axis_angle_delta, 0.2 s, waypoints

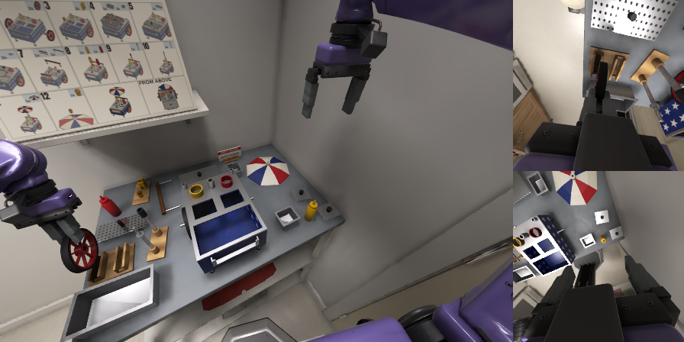R 477 -260 406, 0 0 -100, 0 -100 0, 94. L 422 396 156, -32 -7 -95, 22 -98 0, 13. Base. Head -12 43. Camera 131 -17 573, 71 -15 -68, -21 -98 0

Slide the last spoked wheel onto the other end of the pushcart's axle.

right position: 0.0 -0.1 0.0
left position: 0.6 -3.6 5.1; rotation: -0.30 0.60 -0.74 1.0; gripper: 0.0
base: 0.0 0.0 -0.1
head: -0.4 0.0
